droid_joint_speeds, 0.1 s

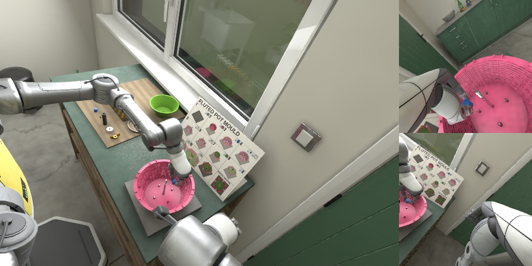R joints 60 125 -51 114 -69 56 -167, 450 -463 333, 0 0 -100, 100 0 0, 104, tips 9 -10 133, 25 112 135, 6 113 135, -11 113 131. L joints 81 20 -70 94 80 -60 4, 575 -186 107, -1 7 -100, -10 99 7, 2, tips 17 -38 133, 17 -64 135, 7 -48 68, -11 -47 60. Torso joints 652. Base. Camera 237 -513 867, 55 46 -70, 77 -60 22

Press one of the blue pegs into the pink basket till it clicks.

[0.00, 0.00, -0.01, 0.00, 0.00, -0.01, -0.01, 0.00, 0.000, 0.000, 0.000, 0.000, 0.000, 0.000, 0.000, 0.000, 0.000, 0.000, 0.000, 0.000, -0.15, -0.06, -0.10, -0.06, -0.14, 0.10, -0.04, 1.00, 0.000, 0.000, 0.000, 0.000, 0.000, 0.000, 0.000, 0.000, 0.000, 0.000, 0.000, 0.000, 0.001, 0.000, 0.000, 0.00]
